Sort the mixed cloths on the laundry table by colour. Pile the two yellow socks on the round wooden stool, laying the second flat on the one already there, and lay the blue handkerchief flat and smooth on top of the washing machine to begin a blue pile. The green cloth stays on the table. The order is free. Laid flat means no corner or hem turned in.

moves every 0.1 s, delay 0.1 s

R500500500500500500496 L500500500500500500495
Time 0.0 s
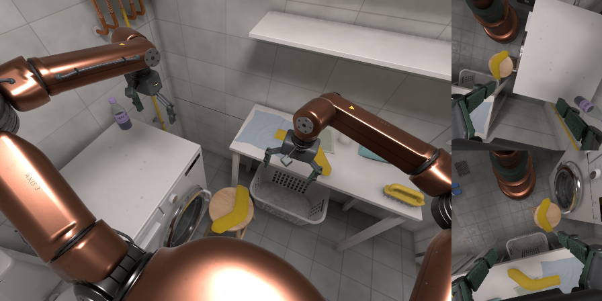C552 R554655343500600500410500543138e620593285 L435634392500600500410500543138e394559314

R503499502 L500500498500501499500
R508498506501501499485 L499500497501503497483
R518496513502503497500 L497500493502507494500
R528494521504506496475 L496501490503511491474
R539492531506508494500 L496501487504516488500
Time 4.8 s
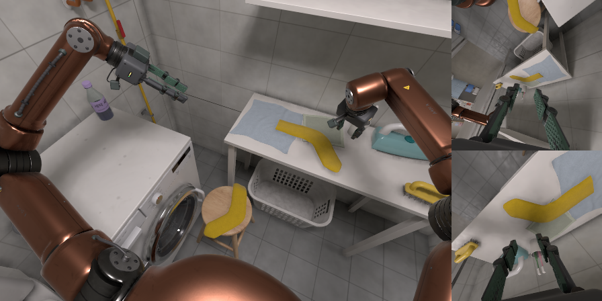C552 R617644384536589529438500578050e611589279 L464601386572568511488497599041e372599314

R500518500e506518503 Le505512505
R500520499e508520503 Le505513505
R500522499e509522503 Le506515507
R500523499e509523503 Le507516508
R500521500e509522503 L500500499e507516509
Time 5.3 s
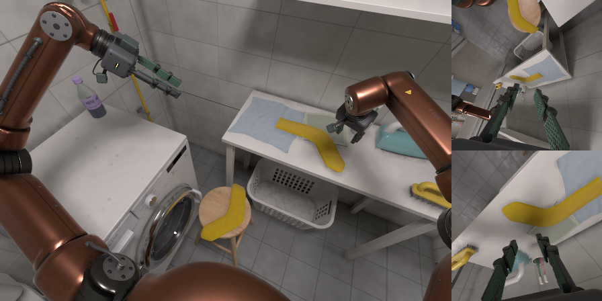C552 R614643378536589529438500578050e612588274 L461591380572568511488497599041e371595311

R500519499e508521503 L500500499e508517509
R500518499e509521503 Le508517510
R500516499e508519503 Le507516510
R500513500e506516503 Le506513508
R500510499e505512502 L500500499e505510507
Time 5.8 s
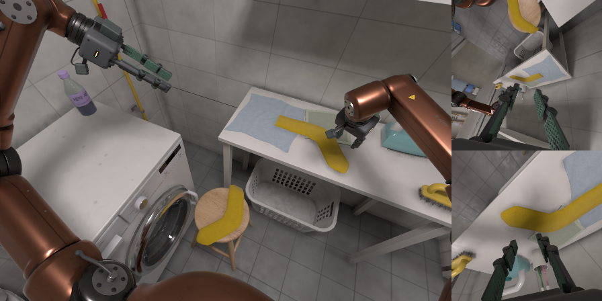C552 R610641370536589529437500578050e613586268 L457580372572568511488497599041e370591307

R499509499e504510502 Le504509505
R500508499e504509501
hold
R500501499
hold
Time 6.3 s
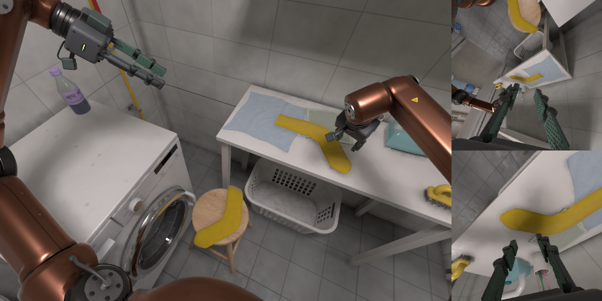C552 R609640366536589529437500578050e613585265 L455575369572568511488497599041e370589306

hold
hold
hold
hold
R502506500498501502500
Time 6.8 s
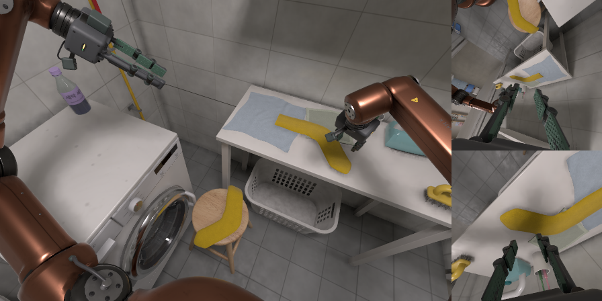C552 R609640366536589529437500578050e613585265 L456575369572568511488497599041e371590306

R505515502496501505500
R509529503493502509500
R512538505491503512500
R512541504491503512500
R510538504493502510500
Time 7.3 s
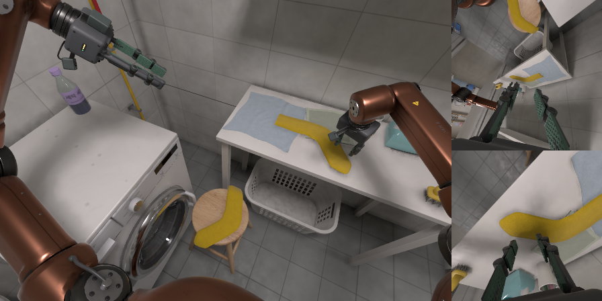C552 R612649368527594520440500580050e611591268 L456575369572568511488497599041e371590306

R506530502495501507500
R503524501
R501519501499500502500
R501516500
R500510500
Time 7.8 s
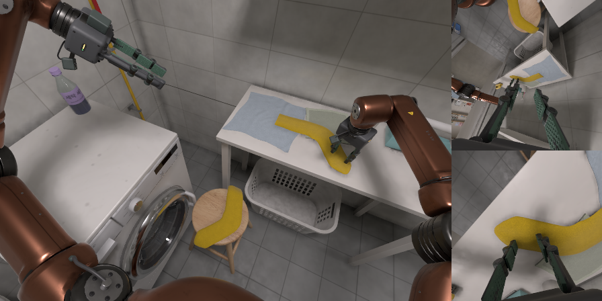C552 R614661369519597514441500581050e607599273 L456575369572568511488497599041e371590306

hold
hold
R501507499
R501506499
R501505499
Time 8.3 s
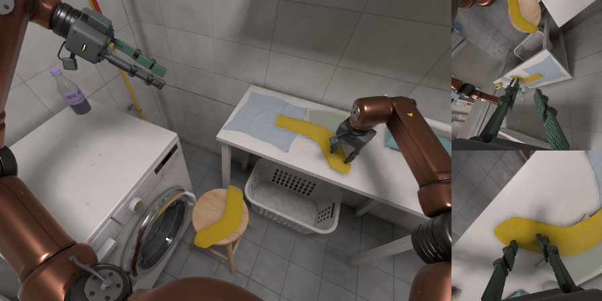C552 R614662369519597514441500581050e608600273 L456576369572568511488497599041e371590306

R500504501
R498504503
R496504506500500500490
R495504507
R494504508500501500490
R494504508500501500490
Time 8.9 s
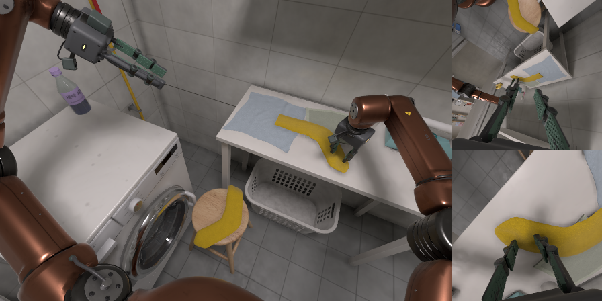C552 R613662370518597514441500580044e606600275 L456575369572568511488497599041e371590306

R495504507500500500490
R496504506500500499490
R497503504500500500490
R498504502500500500490
R499503501500500500490
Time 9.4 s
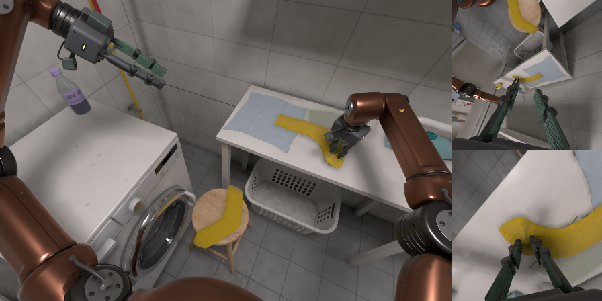C552 R611662373519597513441500581024e601600278 L456575369572568511488497599041e371590306

R500503500501500500491
R500501501500500500493
R500496501500500500494
R498488502
R496479502501500500500
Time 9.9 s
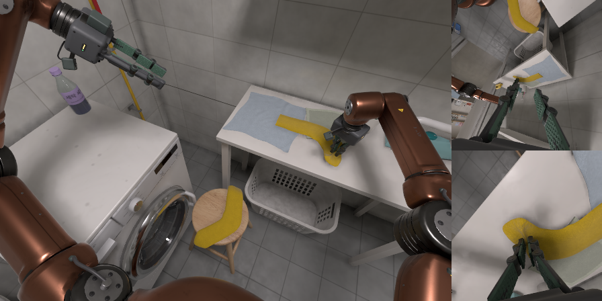C552 R611662373519597513441500581008e601600278 L456575369572568511488497599041e371590306

R494469503
R491463504502500501500
R487457506503501502500
R481452506505501503500
R476446507506502503500
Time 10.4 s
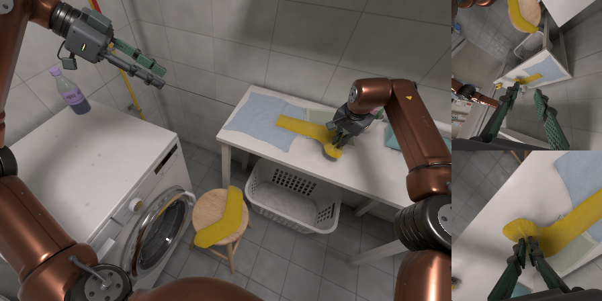C552 R608649375517597515441498581007e598594278 L456575369572568511488497599041e371590306

R472442506507503504500
R470440506507504504500
R470440504507504504500
R470440502507505503500
R470440499506507503500
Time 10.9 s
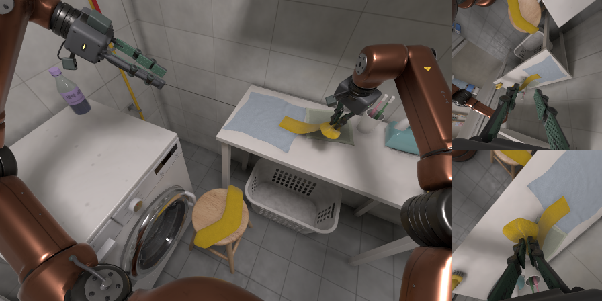C552 R596624378513596524445487583007e593582278 L456575369572568511488497599041e371590306

R469441496506509502500
R469441494505510502500
R471445493504509501500
R474449493504509502500
R478457494503508501500
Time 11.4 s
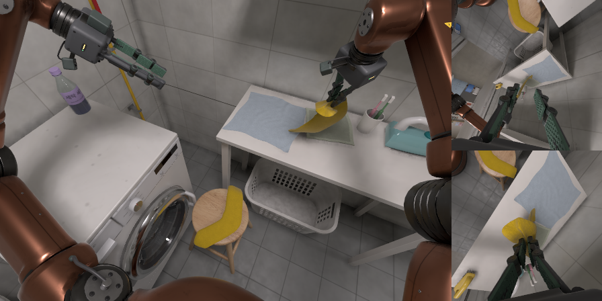C552 R583599376513594531456478587007e584569276 L456575369572568511488497599041e371590306

R482465495503507501500
R486474496502505500500
R490481497
R494488498501502500500
hold
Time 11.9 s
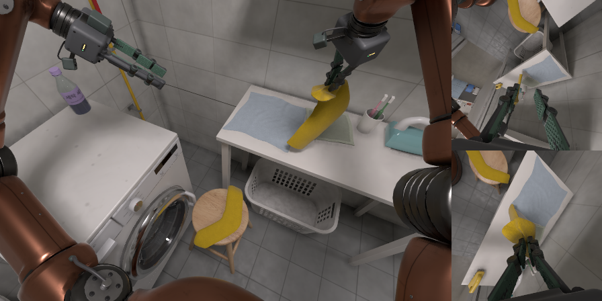C552 R575584374515593533465474590007e575562276 L456575369572568511488497599041e371590306

hold
hold
hold
hold
hold
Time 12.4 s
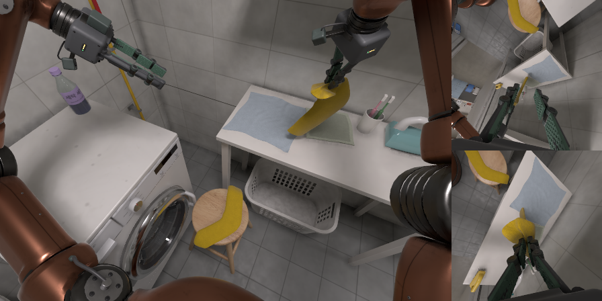C552 R574583374516593533466474590007e574561276 L456575369572568511488497599041e371590306

hold
hold
hold
hold
hold
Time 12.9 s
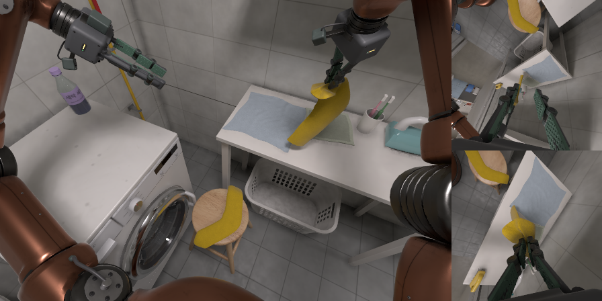C552 R574583374516593533466474590007e574561276 L456575369572568511488497599041e371590306

hold
hold
hold
hold
hold
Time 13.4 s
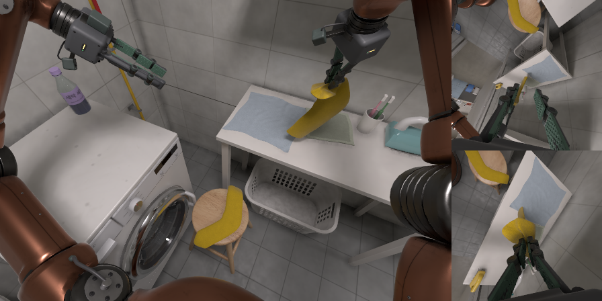C552 R574583374516593533466474590007e574561276 L456575369572568511488497599041e371590306

hold
hold
hold
hold
hold
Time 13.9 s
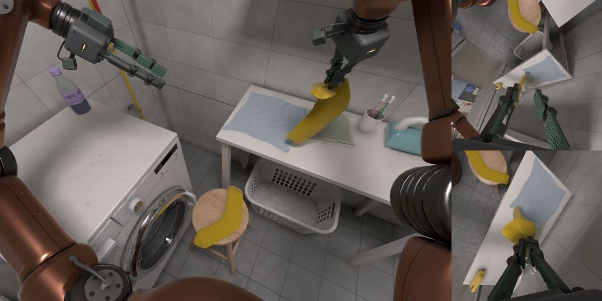C552 R574583374516593533466474590007e574561276 L456575369572568511488497599041e371590306

hold
hold
hold
hold
hold
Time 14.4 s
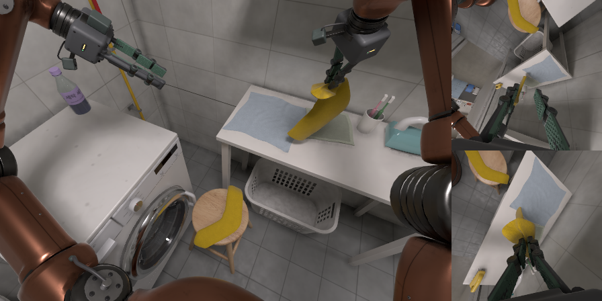C552 R574583374516593533466474590007e574561276 L456575369572568511488497599041e371590306

hold
hold
hold
hold
hold
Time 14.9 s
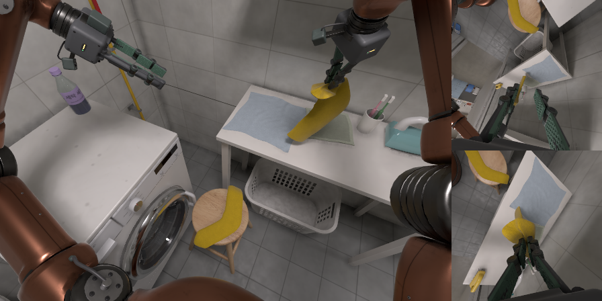C552 R574583374516593533466474590007e574561276 L456575369572568511488497599041e371590306

hold
hold
hold
hold
hold
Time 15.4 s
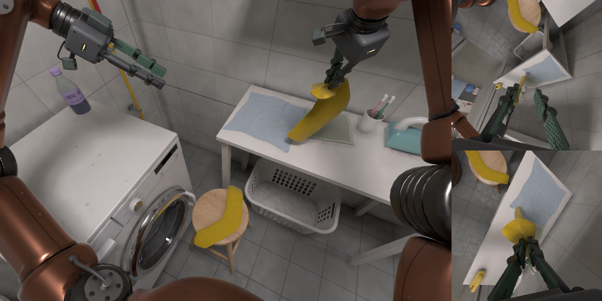C552 R574583374516593533466474590007e574561276 L456575369572568511488497599041e371590306

hold
hold
hold
hold
hold
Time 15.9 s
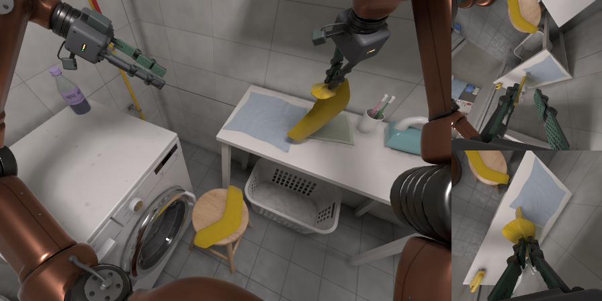C552 R574583374516593533466474590007e574561276 L456575369572568511488497599041e371590306

hold
hold
hold
hold
hold
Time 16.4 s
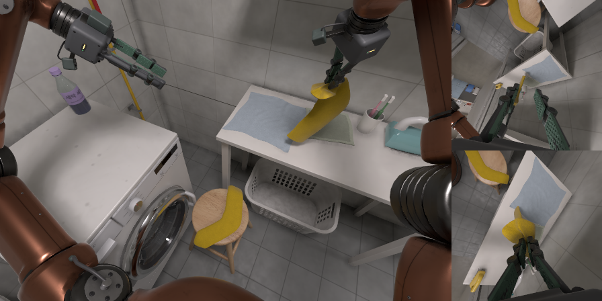C552 R574583374516593533466474590007e574561276 L456575369572568511488497599041e371590306

hold
hold
hold
hold
hold
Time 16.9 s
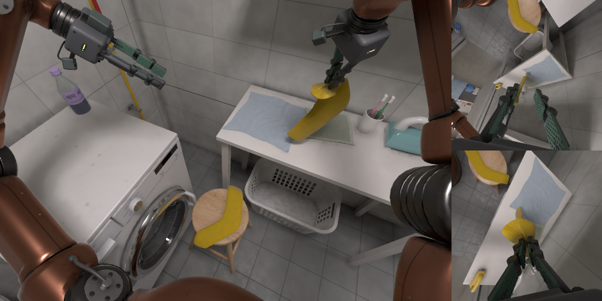C552 R574583374516593533466474590007e574561276 L456575369572568511488497599041e371590306

R495500498500502501500
R489501496500504501500
R479503494500507501500
R470504492501509501500
R459507489501513501500
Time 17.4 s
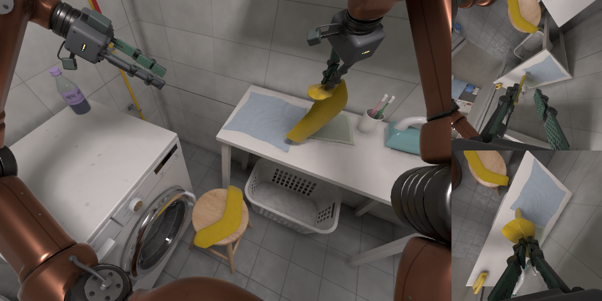C552 R571583373516593532469474591007e574561276 L456575369572568511488497599041e371590306

R450508487501516501500
R442510485500518502500
R437511484500519502500
R435513483501520502500
R436515483501520502500
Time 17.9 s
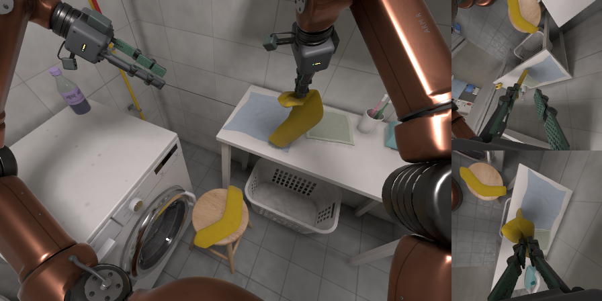C552 R550587368522593529491472596007e569560276 L456576369572568511488497599041e371590306

R439521485501520502500
R443529488501520502500
R450540491501519502500
R459549495501518502500
R472558499501515502500
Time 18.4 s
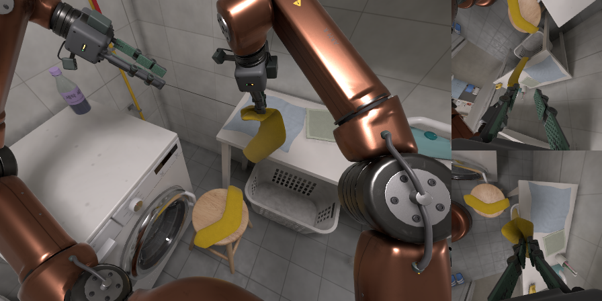C552 R523598362527593523520471593007e554563280 L456576369572568511488497599041e371590306

R483563503501512501500
R494566506501510501500
R501567508501508501500
R506566509501507501500
R507566509501506501500
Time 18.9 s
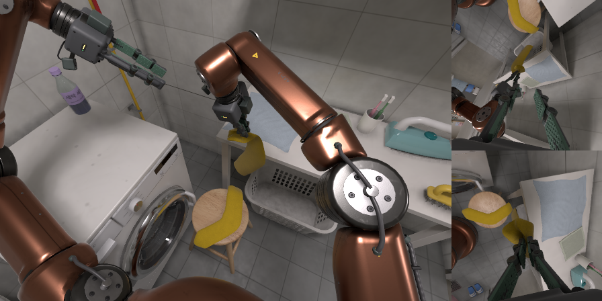C552 R516625363530593519538470588007e552575286 L456576369572568511488497599041e371590306

R507566509501505501500
R506566510501505501500
R507566510501505501500
R507565509501506501500
R506561507501505501500
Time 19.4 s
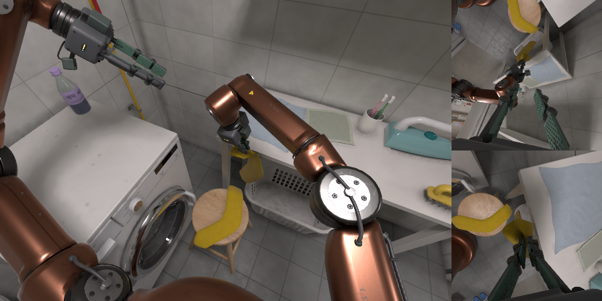C552 R519654368531593517545469584007e554590290 L456575369572568511488497599041e371590306

R504554505501504501500
R500547499
R495542492500502501500
R489537482498501502500
R482534473496501504500
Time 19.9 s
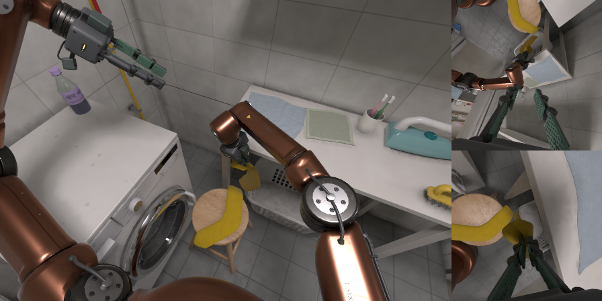C552 R520678369531594516550470581007e554604292 L456576369572568511488497599041e371590306

R478531467493501506500
R477531464492501508500
R478533464490501510500
R478535464490501511500
R479537465490501512500e514533498
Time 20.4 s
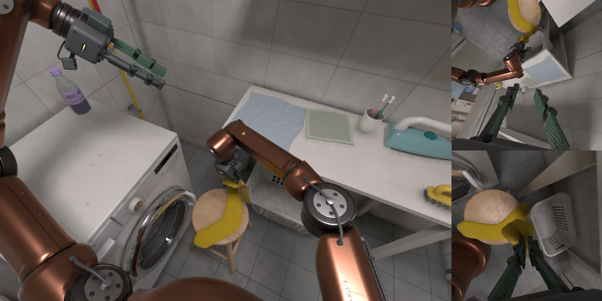C552 R511692356523597507553482583007e557612292 L456576369572568511488497599041e371590306

R479537465490501513500
R480537466489501513500
R480537467489501514500
R480538468487501515500
R481541469486501517500
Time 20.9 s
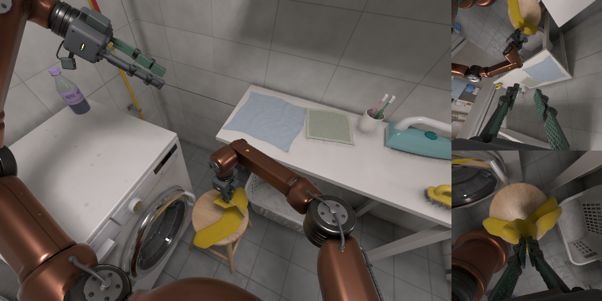C552 R502708341504600491556505583006e563626290 L455575368572568511488497599041e371590306

R483542470485501519500 L501500500
R484542471485501519500
R485538474487501516500
R485535476490501512500
R486533478493500508500
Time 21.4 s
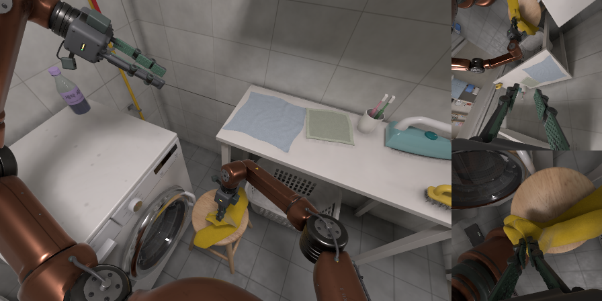C552 R494726328479593470552536578006e565645284 L455575369572568511488497599041e371590306

R486531478495500505500
R488530481496500503500
R490529483
R492527488501500499500
R495524493505499496500
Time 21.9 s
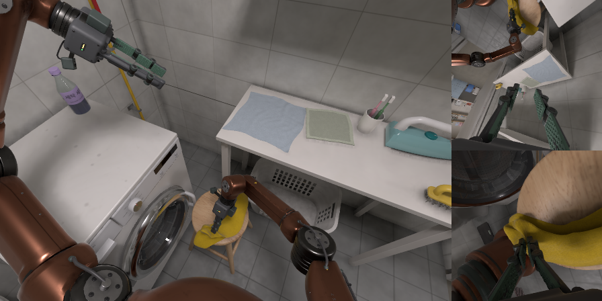C552 R488740319471588463548547574006e561656280 L455575369572568511488497599041e371590306

R497518496509499491500
R497512496512499486500
R496508496514499481500
R495507496515498479500
R495507496515498480500
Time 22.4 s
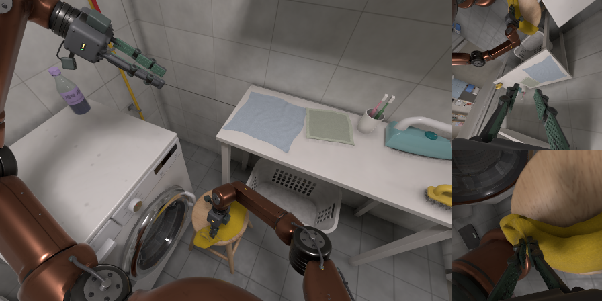C552 R486748317485595474553530579006e559655281 L455575369572568511488497599041e371590306

R496507497513499483500
R497507497510499487500
R498507498506500491490
R499507498503500495500
hold
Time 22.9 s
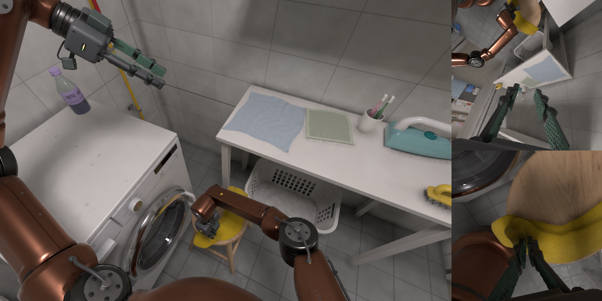C552 R485748316509599492555502583006e550648285 L456575369572568511488497599041e371590306

hold
hold
hold
hold
R498505496
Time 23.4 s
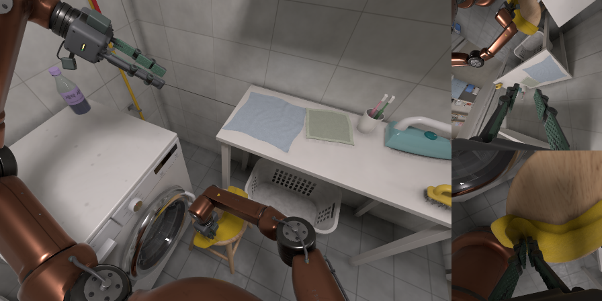C552 R485748316511599493556500583005e549648285 L455575369572568511488497599041e371590306

R496504493500500500513
R494504491 L500500500
R494504490500500500522
R494504489
R494504489499499500521
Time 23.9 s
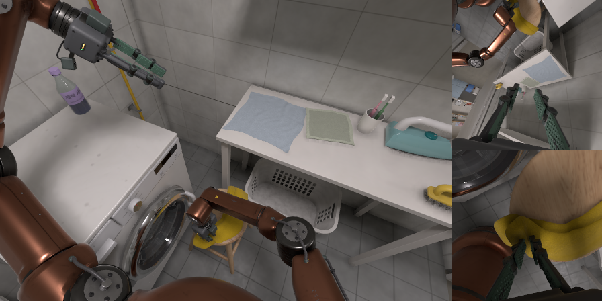C552 R483748313511599494556499583022e548648285 L455575369572568511488497599041e371590306

R495504491
R497504494499500500511
hold
hold
R500504498
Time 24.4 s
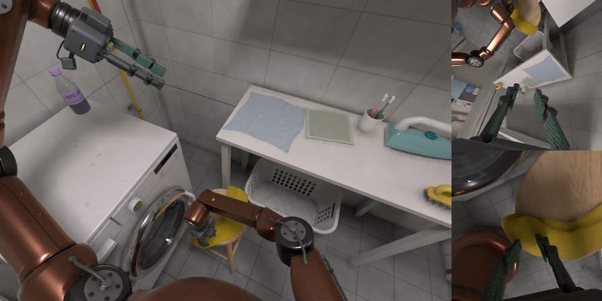C552 R481748311512599494555498583048e547647285 L455575368572568511488497599041e371590306

hold
hold
R500500499 L505503504
R500494499 L510508510499500501500
R501485499 L518515518499499502500
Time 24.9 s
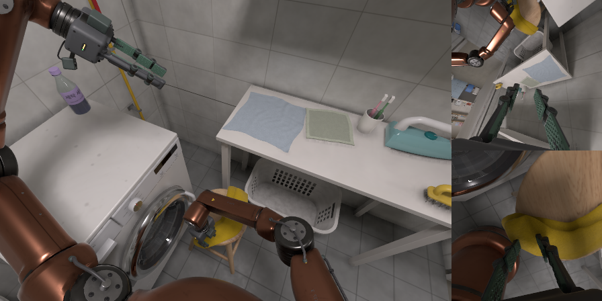C552 R481748311512599494555498583048e548647285 L456576369572568511488497599041e371590306

R502476500 L525521525499498503500
R506464502501501502500 L530525528499498504500
R511454505504503503500 L531527529499498504500
R522445511508506506500e548467507 L527525526
R530438516511508508497e560462504 L522522521500498502500
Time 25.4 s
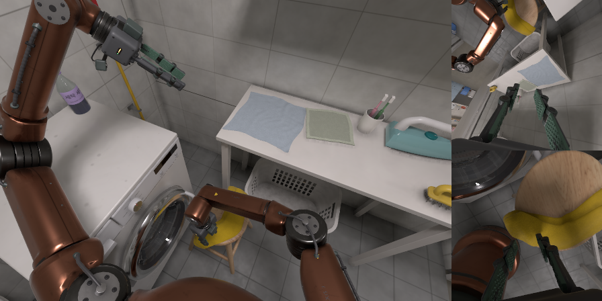C552 R484734311509600497557498582050e554640287 L467585380569572511486499599041e380596318

R537434519514509509500e566459499 L518519516500498502500
R539433519515510509497 L517518514
R540433520515510510500 L516519514500499502500
R540433520515510510500 L515518513500499502500
R541433520515510511500 L515519513499499502500
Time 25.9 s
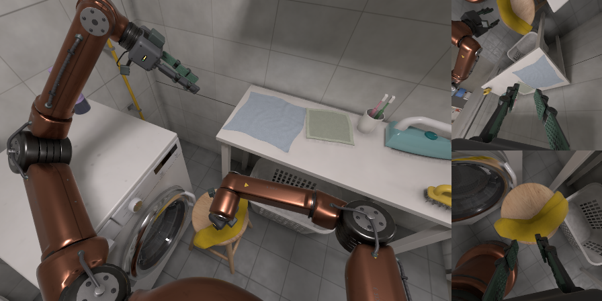C552 R499706320495598518569490572045e581623286 L475594388566574511484499599041e387601325

R541433521515510511500 L516520513499499502500
R542434521515510511500 L517522514499499502500
R543434522514510512497 L517522514500498502500
R544435522514509512500 L517523514500498502500
R545435522514509513497 L517524513500498502500
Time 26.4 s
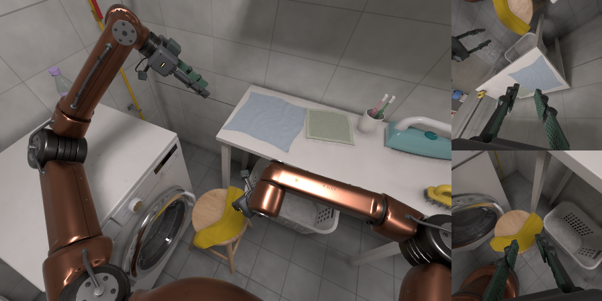C552 R518677329483590541581488558042e607609273 L482603394564576511483500598041e393605329

R545437524514509514500e544484454 L517526514500499502500
R546440527514509514500e540488454 L518528515500499502500
R547445534513508513500e532492459 L519531516500499502500
R548451541512507512500 L522535516499498503500
R548461551510505510500 L523539517499498503500
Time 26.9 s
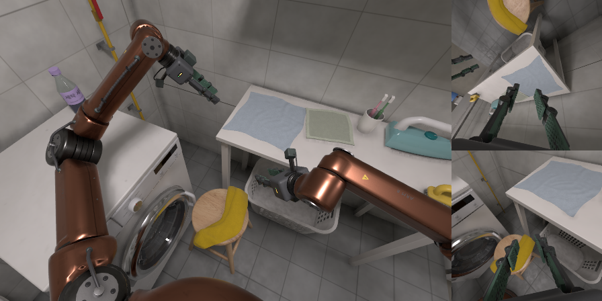C552 R537651341473575561589495545041e626603254 L489616401561578512481500598041e399610333

R547472558508504508500 L524541518499498503500
R543484564505503505500 L524543518500498503500
R539493565504502503500 L523542517500498503500
R532500560 L520537514e516512506
R526503551 L516530512500499502500
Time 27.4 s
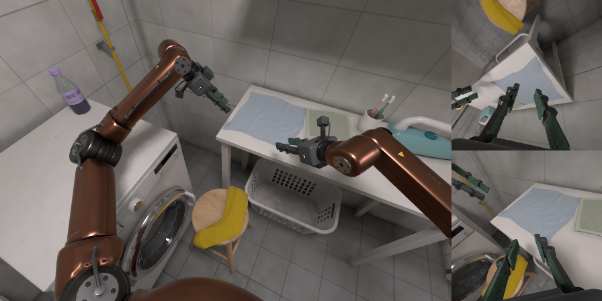C552 R556641367469566568591500541042e629607252 L500634408557581512478501598041e408617337

R518504537 L511521509
R511503525 L508514505500499501500
R505502512 L504507502
R502500505
L500500500
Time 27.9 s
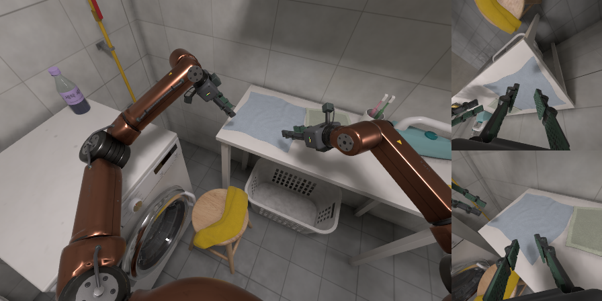C552 R563642381469566569591500541042e623611259 L504642411556582512478501597041e413620339

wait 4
L500499499
hold
hold
R500506500 L502505500500500501500
R500514502500501500500 L505514501500500502500
R500527505 L509527503499500503500
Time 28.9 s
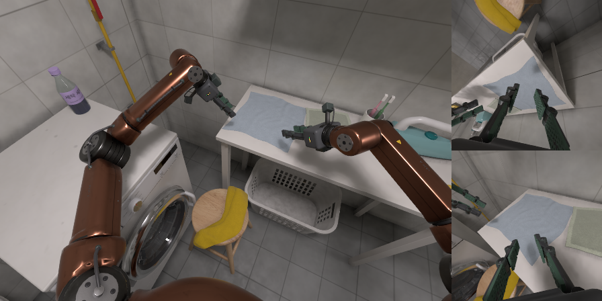C552 R563642381470565569591500540042e623612259 L504642411556582513477500597041e413620339

R500536508 L512536505499501504500
R500538507e496515503 L511536504499501504500
R499532505e497513502 L509531503500501504500
R500524502 L505523502
R500520500 L503519500
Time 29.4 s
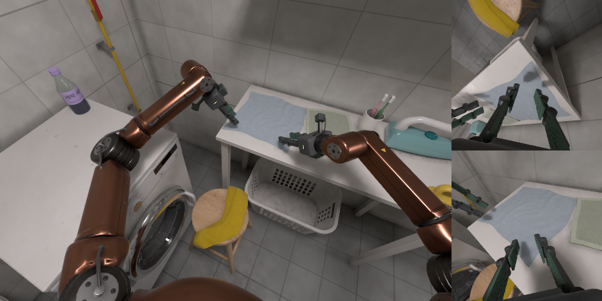C552 R563656383470565569592500540041e622618260 L508655413551585511478501598041e418624340

R500517501 L501516500
R500515500 L500514499
R499509499 L500508499
R500505499 L500504500
R500505499499501500497
